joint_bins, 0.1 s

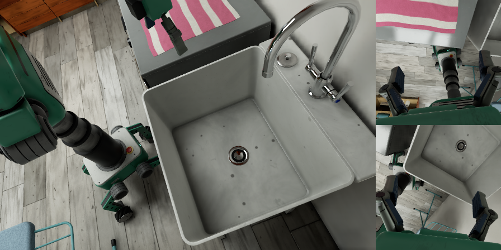R joints 163 -18 -29 99 24 -76 -32, 442 -346 601, 0 0 -100, 0 -100 0, 116. L joints 150 -11 32 68 -7 -81 34, 503 27 597, 0 0 -100, 0 -100 0, 116. Torso joints 241. Base. Camera 281 -770 977, 13 47 -87, 77 -60 -21

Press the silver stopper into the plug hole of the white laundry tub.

129 126 129 128 128 127 129 255 129 130 128 131 128 129 127 255 128 128 127 128
